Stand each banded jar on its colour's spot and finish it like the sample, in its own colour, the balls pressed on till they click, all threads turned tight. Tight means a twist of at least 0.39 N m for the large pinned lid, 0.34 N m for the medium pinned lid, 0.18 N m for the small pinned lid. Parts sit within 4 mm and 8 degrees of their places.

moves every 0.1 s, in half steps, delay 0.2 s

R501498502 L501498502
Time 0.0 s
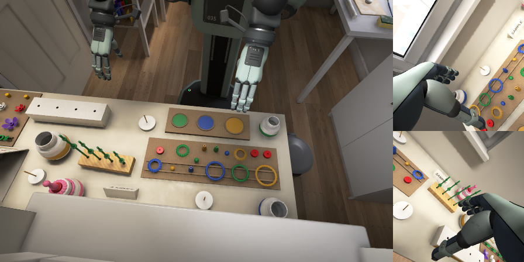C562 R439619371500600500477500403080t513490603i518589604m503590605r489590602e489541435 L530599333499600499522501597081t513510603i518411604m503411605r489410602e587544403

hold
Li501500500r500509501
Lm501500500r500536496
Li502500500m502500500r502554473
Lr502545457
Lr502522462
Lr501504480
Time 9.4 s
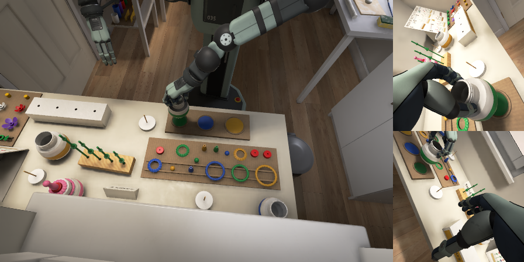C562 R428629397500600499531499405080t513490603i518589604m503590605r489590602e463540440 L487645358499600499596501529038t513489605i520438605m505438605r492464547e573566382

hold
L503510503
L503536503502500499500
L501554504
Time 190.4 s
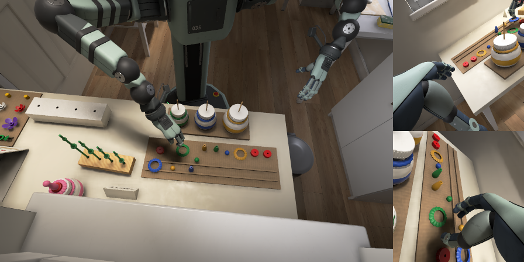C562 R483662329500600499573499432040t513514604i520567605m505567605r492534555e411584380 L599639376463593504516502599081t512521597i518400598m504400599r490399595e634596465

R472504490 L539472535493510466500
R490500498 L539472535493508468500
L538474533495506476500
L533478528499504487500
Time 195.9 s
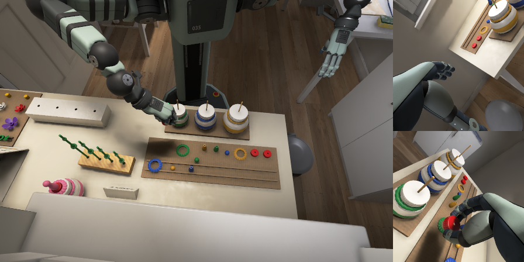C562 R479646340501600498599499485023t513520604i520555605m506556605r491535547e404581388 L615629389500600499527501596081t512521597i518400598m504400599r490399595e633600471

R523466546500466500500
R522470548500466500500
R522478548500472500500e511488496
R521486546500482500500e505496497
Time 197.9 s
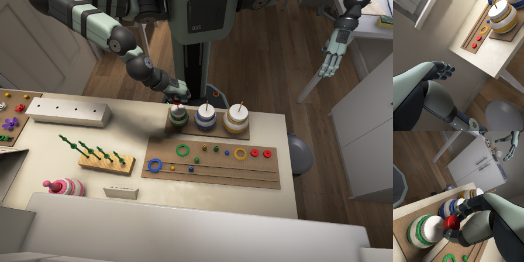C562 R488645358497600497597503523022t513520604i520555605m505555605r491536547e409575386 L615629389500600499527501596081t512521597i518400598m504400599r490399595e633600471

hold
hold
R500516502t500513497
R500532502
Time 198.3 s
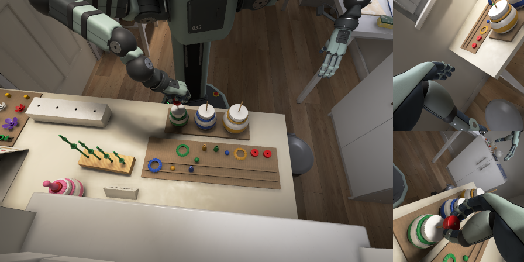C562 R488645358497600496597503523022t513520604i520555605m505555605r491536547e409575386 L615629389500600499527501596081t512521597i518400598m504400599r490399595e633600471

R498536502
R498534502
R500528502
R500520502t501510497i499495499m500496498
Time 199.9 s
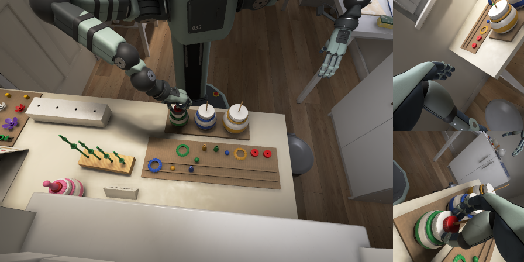C562 R488656358497600496597503523036t512514605i520563605m505563605r491535551e410579383 L615629389500600499527501596081t512521597i518400598m504400599r490399595e633600471

hold
hold
R500468502
R502438500t500499500i500502500m500502500
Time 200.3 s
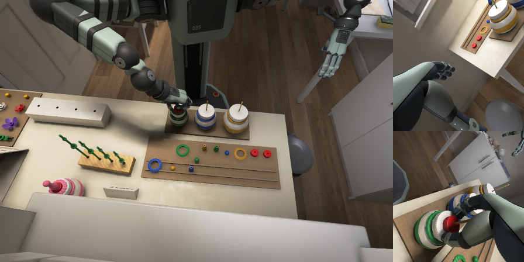C562 R488656358497600496597503523037t512514605i520564605m506564605r492534555e410579383 L615629389500600499527501596081t512521597i518400598m504400599r490399595e633600471

R513424495500502500500t500498500i500503500m500503500
R530426486500506500500e523472499
R551448474500516500500
R569474468502528500500
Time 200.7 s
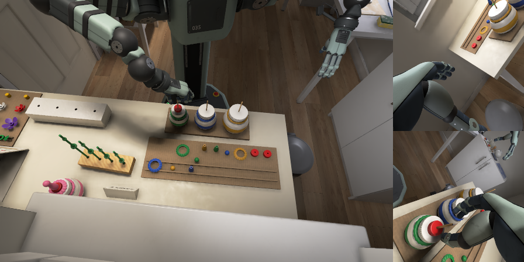C562 R490643357498600496598503522040t512513605i520565605m506566605r492534555e410574386 L615629389500600499527501596081t512521597i518400598m504400599r490399595e633600471

R576494464502534500500
R578504464500536498500
R575512465498536498500
R573520465498536498500
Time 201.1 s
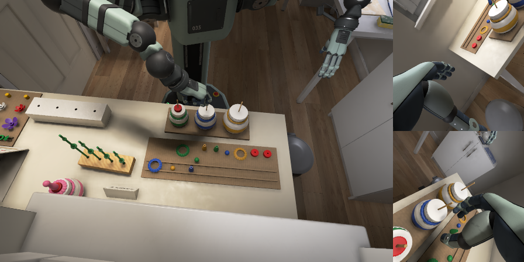C562 R506638350496600498600504501041t512513605i520566605m506567605r492534555e421569380 L616629389500600499527501596081t512521597i518400598m504400599r490399595e633600471

R573526465498536498500
R571528467498534498500
R569532466498534498500
R567536466498536498500
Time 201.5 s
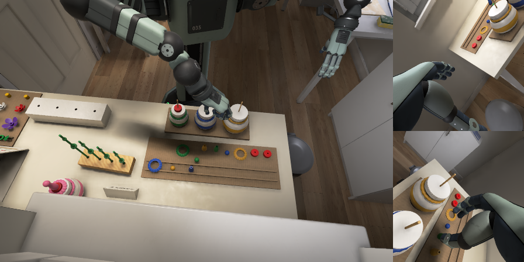C562 R523643342497600499596502473041t512513605i520566605m506567605r492534555e437569373 L616629389500600499527501596081t512521597i518400598m504400599r490399595e633600471

R567538468497536497500e581528475
R567538468497536497500e582534479
R564542469498534498500
R564542469498534498500
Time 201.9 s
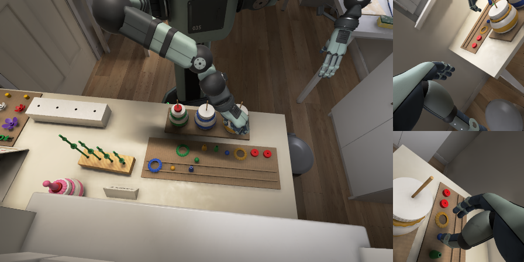C562 R539651334499600499586501448041t512513605i520566605m506567605r492534555e455572367 L616629389500600499527501596081t512521597i518400598m504400599r490399595e633600471

R564544469498534500500
R562544471496532499500
R553538475496522499500
R539528480498510500500
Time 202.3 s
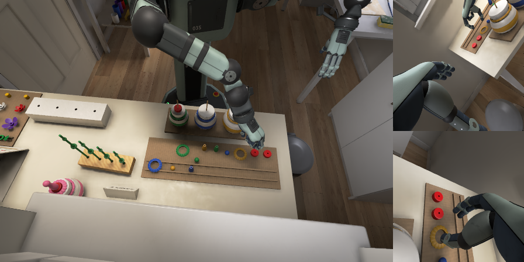C562 R554661327499600499569500428041t512513605i520566605m506567605r492534555e475581365 L616629389500600499527501596081t512521597i518400598m504400599r490399595e633600471

R519514490
hold
hold
R498498502
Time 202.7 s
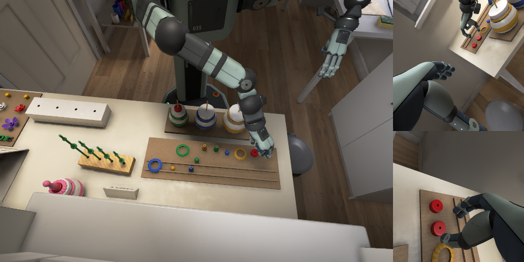C562 R562666324500600499563499423041t512513605i520566605m506567605r492534555e487588367 L616629389500600499527501596081t512521597i518400598m504400599r490399595e633600471

hold
R498502502
R496518501500500498500
R494534499
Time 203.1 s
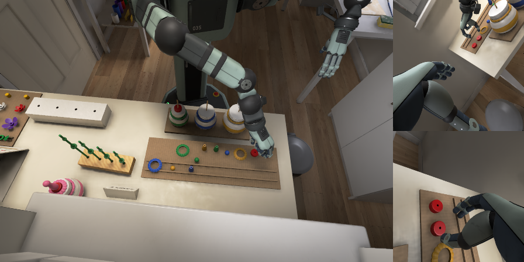C562 R562666324500600498564499423041t512513605i520566605m506567605r492534555e487588367 L616629389500600499527501596081t512521597i518400598m504400599r490399595e633600471

R496540499500500498500
R498536502
R498528502
R498520502
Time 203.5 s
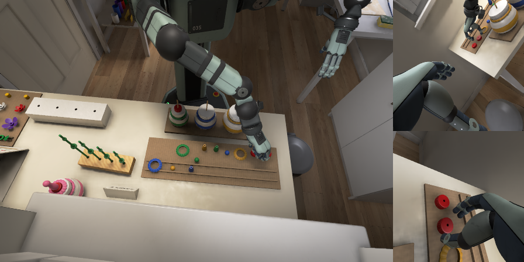C562 R561674323501600499564499423041t512513605i520566605m506567605r492534555e487592366 L616629389500600499527501596081t512521597i518400598m504400599r490399595e633600471

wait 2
Rt501502500i500498500m500498500
Rt500506500i500495500m500495500
hold
Ri500495500m500495500
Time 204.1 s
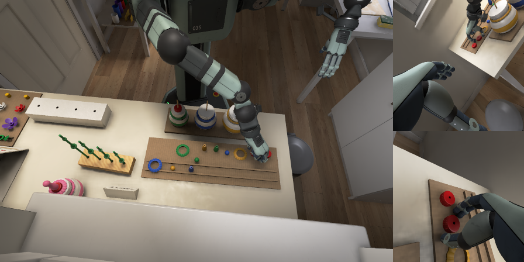C562 R561677323501600499564499423041t512513604i520566605m506567605r492534555e488595366 L616629389500600499527501596081t512521597i518400598m504400599r490399595e633600471

Rt500505500i500495500m500495500
Rt501505500i500495500m500495500
Ri500495500m500495500
R498502502t501506500i500495500m500495500
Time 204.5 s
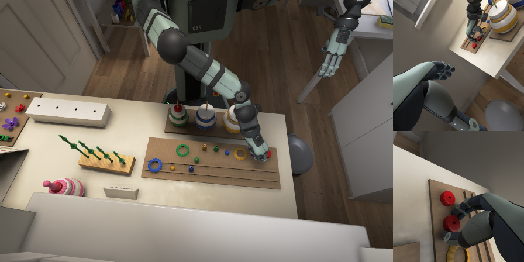C562 R561677323501600499564499423031t512516605i520560605m506560605r492534555e488595366 L616629389500600499527501596081t512521597i518400598m504400599r490399595e633600471

Rt500506500i500495500m500495500
Rt500502500i500499500m500499500
Rt501508498i499497499m500498499
Rt501514496i499495498m499495497r500500498
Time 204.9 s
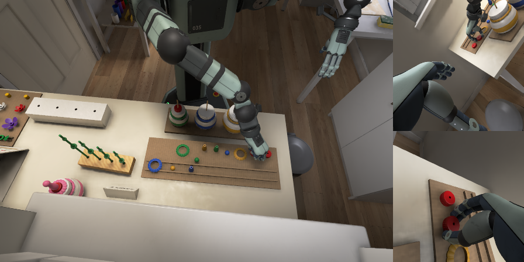C562 R561677323501600499564499423025t512518605i520555606m506555606r492534555e488595366 L616629389500600499527501596081t512521597i518400598m504400599r490399595e633600471

Rt502517495i499493498m499493497
Rr500500497
Ri499492498
Rr500500498
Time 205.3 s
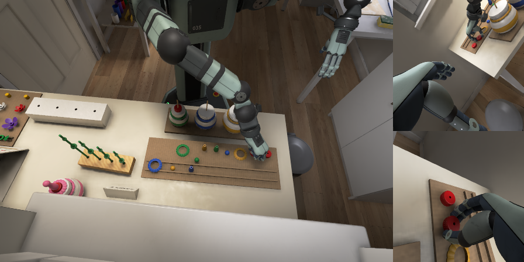C562 R561677323501600499564499423023t512519605i520555605m505555605r492534554e488595366 L616629389500600499527501596081t512521597i518400598m504400599r490399595e633600471

Rr500500498
R498496502
R493474505r500500498
R486448509500498500500
R469432520500488500500t501515497r500501498e454452494
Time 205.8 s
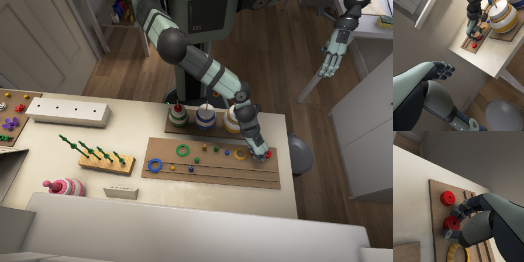C562 R561677324501600499564499423022t512520604i520555605m505555605r492534551e488595366 L616629389500600499527501596081t512521597i518400598m504400599r490399595e633600471

R456426531500476500500
R447424535500470500500
R444428539500470498500r500501498
R441434542502470498500
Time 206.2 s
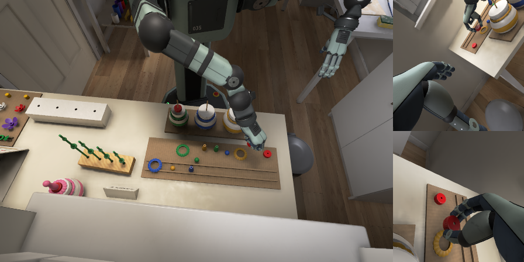C562 R554662328501600498573498431022t512520604i520555605m505555605r492535549e478584365 L616629389500600499527501596081t512521597i518400598m504400599r490399595e633600471

R439438544502470500500
R437442545500470500500
R434446547500470500500
R430450548502470500500e415482522
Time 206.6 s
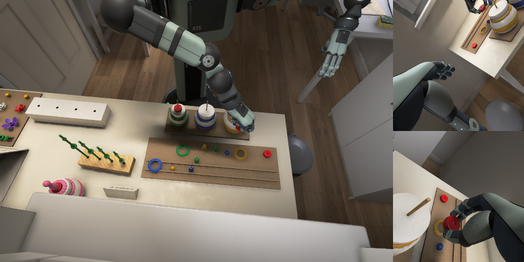C562 R541647337502600499586498450022t512520605i520555605m505555605r491536547e459572367 L616629389500600499527501596081t512521597i518400598m504400599r490399595e633600471

R428454549502470500500
R428462550502472500500
R430470548502474500500
R442482540502482500500
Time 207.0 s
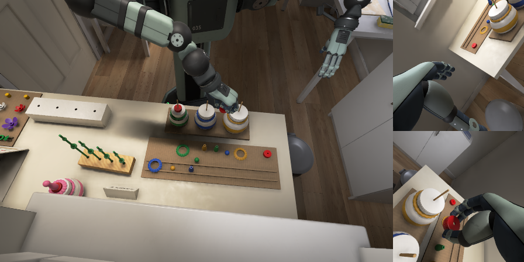C562 R526637348502600499596498471022t512520605i520555605m505555605r491536547e440567373 L615629389500600499527501596081t512521597i518400598m504400599r490399595e633600471

R457490529500492500500
R476496517
hold
hold
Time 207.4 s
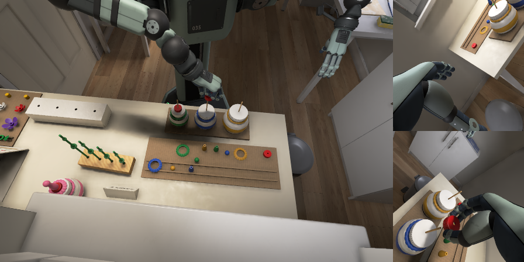C562 R515633356502600499598497481022t512520605i520555605m505555605r491536547e426567379 L615629389500600499527501596081t512521597i518400598m504400599r490399595e633600471

hold
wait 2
R496498501
hold
R496500501
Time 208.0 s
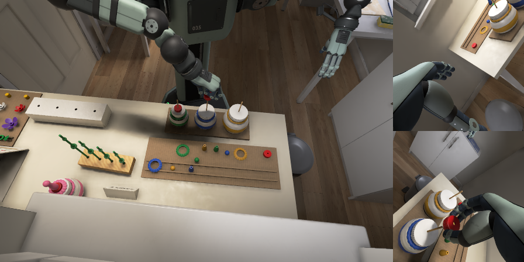C562 R515633356502600499598498481022t512520605i520555605m505555605r491536547e425567380 L616629389500600499527501596081t512521597i518400598m504400599r490399595e633600471

hold
hold
hold
R500512502502500502500
R501526504503498505500
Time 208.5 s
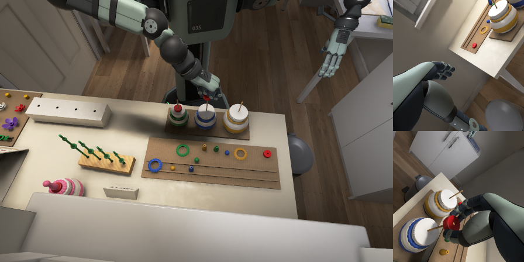C562 R514633356502600499598498481022t512520605i520555605m505555605r491536547e424567380 L616629389500600499527501596081t512521597i518400598m504400599r490399595e633600471

R501530504
R500528502502500502500
R498520502
R498514502
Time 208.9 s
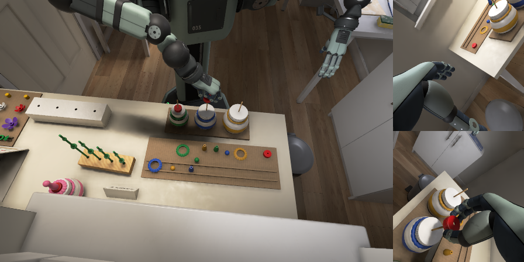C562 R515638356500600500598500482022t512520605i520555605m505555605r491536547e426568378 L616629389500600499527501596081t512521597i518400598m504400599r490399595e633600471

R498510502t500515496i498491497m501494498
R498508502
R498504502
hold
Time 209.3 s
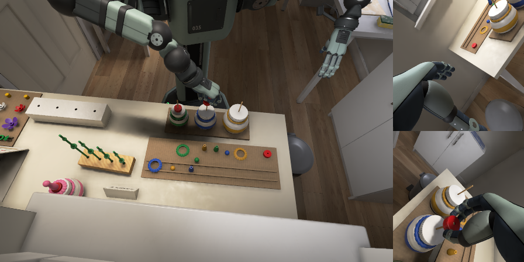C562 R515642356499600501598501482022t512520605i520555605m505555605r491536547e427569377 L616629389500600499527501596081t512521597i518400598m504400599r490399595e633600471

R498500502
hold
R498502502t503515497
R498514502
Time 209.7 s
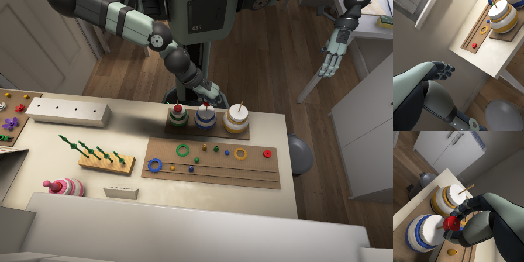C562 R515643356499600501598501482022t511520604i520554605m506555605r491536547e427569377 L616629389500600499527501596081t512521597i518400598m504400599r490399595e633600471

R498528502
R498536502e502524484
R498536502
R498528502
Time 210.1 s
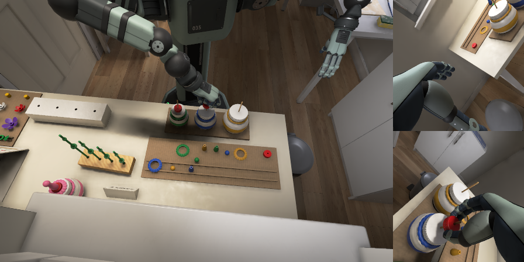C562 R515647356499600501598501482022t511520605i520554605m506555605r491536547e428570375 L616629389500600499527501596081t512521597i518400598m504400599r490399595e633600471

R498520502t502512497i499494498m499495498
R498510502t501504499i500498499m500498499
R498502502t500499500i500501500m500501500
hold
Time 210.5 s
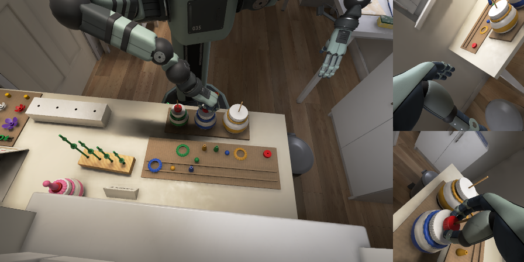C562 R515653356499600501598501482023t512520605i520555605m506555605r491536547e429574373 L616629389500600499527501596081t512521597i518400598m504400599r490399595e633600471

Rt500499500i500501500m500501500
Rt500499500m500501500
Rt500497500i500503500m500503500
Rt500495500i499507500m500507500r500499502
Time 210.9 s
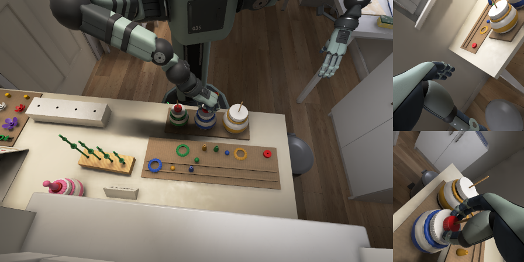C562 R515653356499600501598501482026t512518605i520557605m506557605r491536547e429575373 L616629389500600499527501596081t512521597i518400598m504400599r490399595e633600471

Rt501497500m500506500r500498505
Rt501500500i500504500r500498507
Rm500501500r500499505
Rr500500504
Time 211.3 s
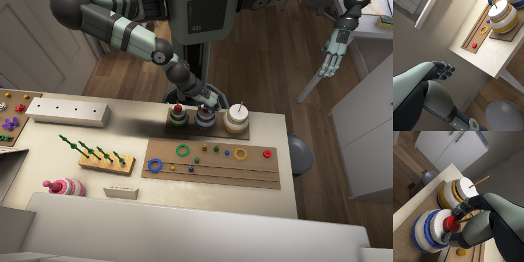C562 R515653356499600501598501482036t512514605i519563605m506563605r492534550e429575373 L616629389500600499527501596081t512521597i518400598m504400599r490399595e633600471

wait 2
Li500501501
Lt500498502i501503503m500501501r500508503
Lt501494504i502507505m501505503r500537503
Lt501491505i502510505m501508505r501562482
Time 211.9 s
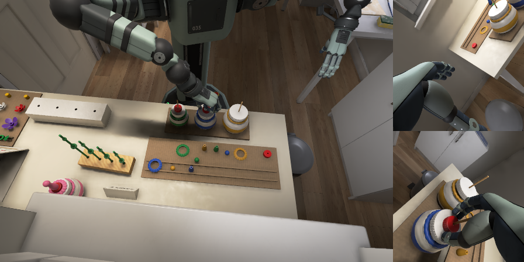C562 R515653356499600501598501482035t512515605i520563605m506564605r492534555e429575373 L616629389500600499527501596081t512521597i518400598m504400599r490399595e633600471

Lt501491504i501509504m501509505r502556460
Lt500494502
hold
hold
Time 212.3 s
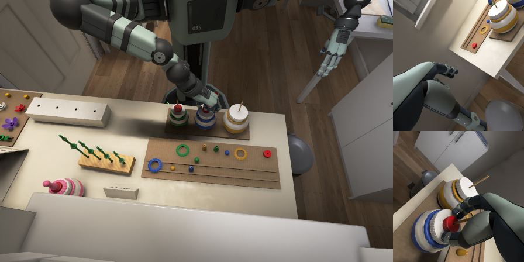C562 R515653356499600501598501482035t512515605i520563605m506564605r492534555e429575373 L616629389500600499527501596081t513514602i520409603m505407604r490459581e633600471

Lr500500495
hold
hold
hold
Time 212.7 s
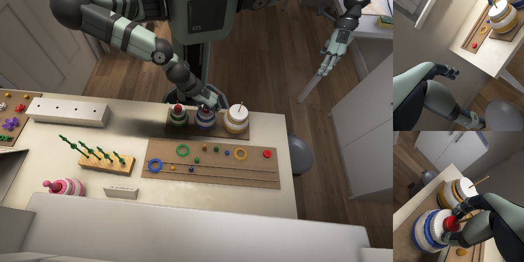C562 R515653356499600501598501482035t512515605i520563605m506564605r492534555e429575373 L616629389500600499527501596081t513511603i520411604m505410605r492467558e633600471

R498466502 L484510480498502500500t500492502i500505501m500502500
R496432501t500499500i500501500m499501500 L469524456498506500500t500489502i500509501m500506500
R478420499500504500500t500495500i500505500m499505500 L458532439500510498500t500486501i500511501m500509500e500462455
R456426494500508500500 L452536430500514500500t500487500i500511500m500511500
